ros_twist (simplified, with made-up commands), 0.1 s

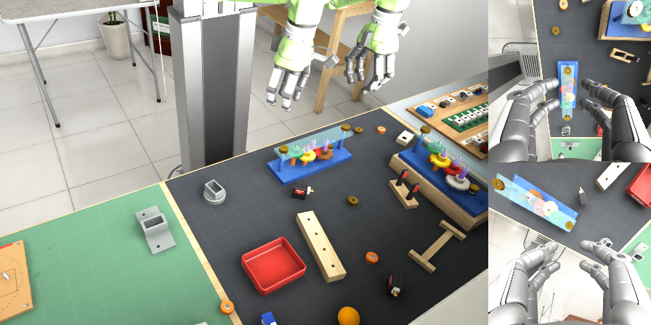R 411 -78 241, -5 -2 -100, 52 -85 0, 33, tips 18 -25 147, 18 24 146, -18 24 146, -18 -24 146. L 431 147 237, 1 -4 -100, 100 -1 1, 33, tips 18 25 146, 18 -25 147, -18 -24 146, -18 25 147. Base. Camera 952 -526 688, -61 39 -69, 50 87 6

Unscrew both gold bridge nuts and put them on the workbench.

right_twist: {linear: {x: 0.000, y: 0.000, z: 0.000}, angular: {x: 0.00, y: 0.00, z: 0.00}}
right_gripper: {position: 0.033}
right_thumb: {thumb_x: 0.000, thumb_y: 0.000, thumb_z: 0.000}
right_index: {index_x: 0.000, index_y: 0.000, index_z: 0.000}
right_middle: {middle_x: 0.000, middle_y: 0.000, middle_z: 0.000}
right_ring: {ring_x: 0.000, ring_y: 0.000, ring_z: 0.000}
left_twist: {linear: {x: -0.036, y: -0.073, z: 0.012}, angular: {x: -0.03, y: -0.02, z: -0.90}}
left_gripper: {position: 0.033}
left_thumb: {thumb_x: 0.000, thumb_y: 0.000, thumb_z: 0.000}
left_index: {index_x: 0.000, index_y: 0.000, index_z: 0.000}
left_middle: {middle_x: 0.000, middle_y: 0.000, middle_z: 0.000}
left_ring: {ring_x: 0.000, ring_y: 0.000, ring_z: 0.000}
cmd_vel: {linear: {x: 0.000, y: 0.000}, angular: {z: 0.00}}
